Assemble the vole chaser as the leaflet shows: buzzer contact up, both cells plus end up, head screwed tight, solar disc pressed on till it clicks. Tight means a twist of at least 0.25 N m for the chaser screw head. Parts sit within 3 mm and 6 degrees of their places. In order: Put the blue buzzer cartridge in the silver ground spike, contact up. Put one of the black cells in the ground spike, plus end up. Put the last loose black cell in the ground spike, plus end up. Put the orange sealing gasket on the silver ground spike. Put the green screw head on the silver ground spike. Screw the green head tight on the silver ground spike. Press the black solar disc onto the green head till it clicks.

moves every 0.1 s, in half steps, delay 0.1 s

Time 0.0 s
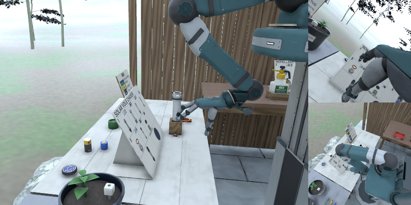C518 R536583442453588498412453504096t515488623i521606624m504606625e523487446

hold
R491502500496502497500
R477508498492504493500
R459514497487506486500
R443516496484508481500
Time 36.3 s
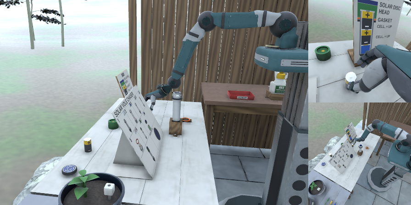C518 R489619573462587469437500578056t515511624i521582625m504583626e566495557

R489536492
R493526494
R496514497
hold
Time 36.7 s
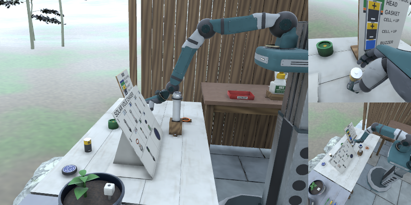C518 R487625571462587468437501577056t515511624i521582625m504583626e566502556

hold
Rt500506500i500494500m500494500
Rt500512500i500488500m500488500
Rt500512500i500488500m500488500
Rt500511500i500488500m500487500
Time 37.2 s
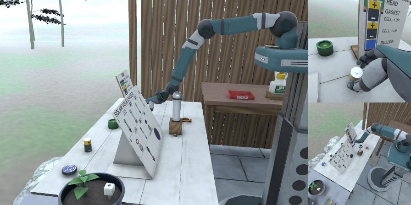C518 R487625571461587468437500577041t515519624i521574626m504575626e566502556

Ri500488500m500487500
Rt500501499i500499499m500500499
Rt501508497i500498498m500501498
Rt502517495i499495497m500500497
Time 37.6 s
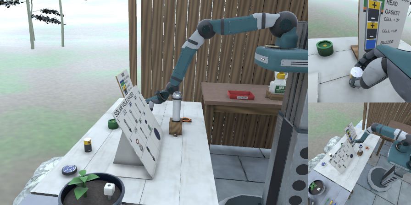C518 R487625571461587468437500577029t515522625i521566625m504567626e566502556

Rt501517495i499492497m500497498
Rt501516496i499488497m500493498
hold
hold
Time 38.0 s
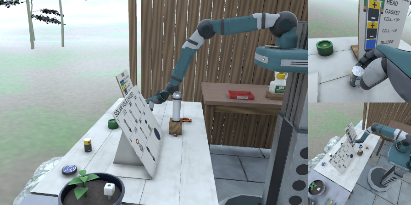C518 R487625571461587468437500577026t515526623i521567625m504568624e566502556

R502478499
R507452497500498500500i500489497
R519428489
R533414480500498500500
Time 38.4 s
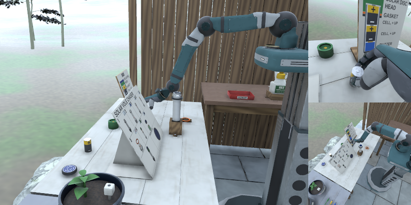C518 R488618571462587468436500577026t515526623i521566625m504567625e566492556

R543406473500498500500
R547406469500496500500
R549406468
R551406467500496500500
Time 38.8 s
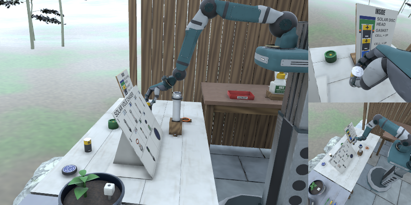C518 R498598566462587468435499576026t515526623i521566625m504567625e569469554

R552406464
R554408464500496500500
R557412462499496498500
R561418460499496498500
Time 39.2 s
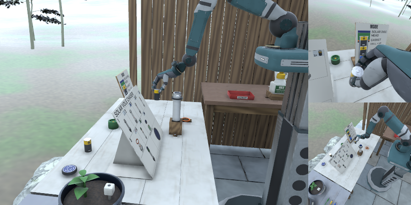C518 R509578559462586467433499574026t515526623i521566625m504567625e578449549

R568426457499494498500
R573438454499494498500
R572458455499494498500
R563478461499494498500
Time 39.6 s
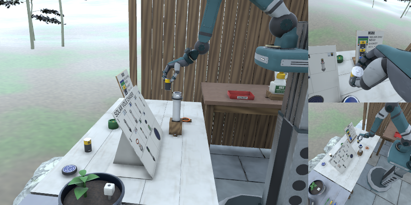C518 R524563551463586466431499572026t515526623i521566625m504567625e590434544

R543496473
R523510483
R509514491
R501510497
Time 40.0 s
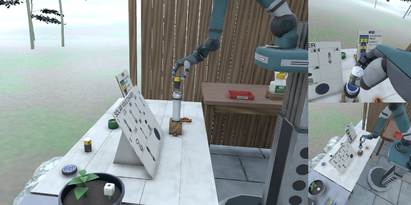C518 R532563546465587465429500570026t515526623i521566625m504567625e590433543

R499504498
hold
hold
R500500500
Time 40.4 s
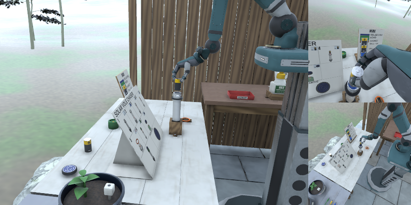C518 R532564545465587464429500570026t515526623i521566625m504567625e590434543

hold
R500502500502496499500
R500502500505494497500
R499506498505492497500
R499508498506492499500
R499510498506494499500
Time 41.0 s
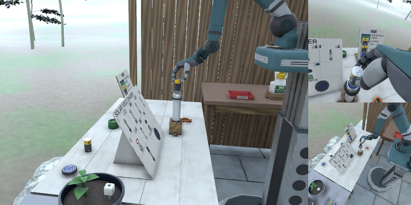C518 R532565545468588466426499567026t515526623i521566625m504567625e589435543

R500512500
R502518499
R500520500
R500524500
